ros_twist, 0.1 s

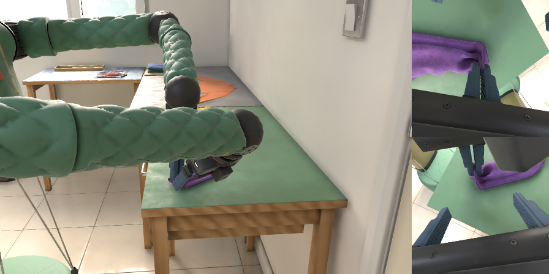R 706 -319 837, -38 55 -74, 83 57 0, 100. L 656 -247 813, -11 -7 -99, -82 -55 13, 4. Base. Camera 671 -1067 1220, 7 93 -35, 100 -8 0

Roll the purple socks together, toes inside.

right_twist: {linear: {x: 0.000, y: 0.000, z: 0.000}, angular: {x: 0.00, y: 0.00, z: 0.00}}
right_gripper: {position: 0.100}
left_twist: {linear: {x: 0.022, y: 0.008, z: 0.021}, angular: {x: -0.32, y: 0.48, z: 0.00}}
left_gripper: {position: 0.002}
cmd_vel: {linear: {x: 0.000, y: 0.000}, angular: {z: 0.00}}
